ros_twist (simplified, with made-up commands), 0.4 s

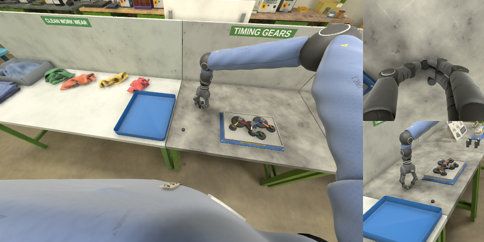R 789 114 14, 0 0 -100, 48 88 0, 13, tips 0 -17 177, 15 19 178, -15 17 178. Base. Camera 127 24 716, 54 21 -81, 35 -93 0

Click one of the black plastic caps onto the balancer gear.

twist: {linear: {x: -0.077, y: -0.149, z: 0.057}, angular: {x: 0.01, y: 0.00, z: -0.12}}
gripper: {position: 0.000}
thumb: {thumb_x: 0.000, thumb_y: 0.000, thumb_z: 0.000}
index: {index_x: 0.000, index_y: 0.000, index_z: 0.000}
middle: {middle_x: 0.000, middle_y: 0.000, middle_z: 0.000}
cmd_vel: {linear: {x: 0.000, y: 0.000}, angular: {z: 0.000}}
